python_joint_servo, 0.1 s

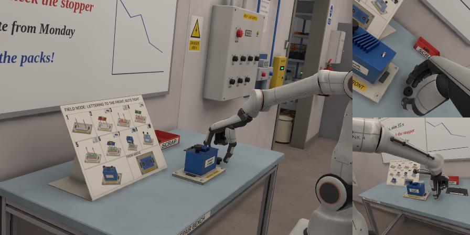R joints 20 -9 123 12 38 -45, 545 -111 34, 0 -1 -100, 100 -1 0, 41, tips 22 35 177, 34 97 178, 9 98 177, -14 57 94, -31 56 85. Torso joints 358. Base. Camera -67 1358 513, 48 -85 -21, -85 -51 10
arm.servo_j([0.355, -0.158, 2.140, 0.207, 0.668, -0.780])
arm.gripper.move(0.041)
arm.move_thumb(0.022, 0.035, 0.177)
arm.move_index(0.034, 0.097, 0.178)
arm.move_middle(0.009, 0.098, 0.177)
arm.move_ring(-0.014, 0.057, 0.094)
arm.move_little(-0.031, 0.056, 0.085)
torso.move(0.358)
base.move(0.000, 0.000, 0.000)

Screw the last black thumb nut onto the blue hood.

arm.gripper.move(0.037)
arm.move_thumb(0.022, 0.039, 0.177)
arm.move_index(0.034, 0.094, 0.178)
arm.move_middle(0.009, 0.096, 0.178)
arm.move_little(-0.030, 0.056, 0.085)
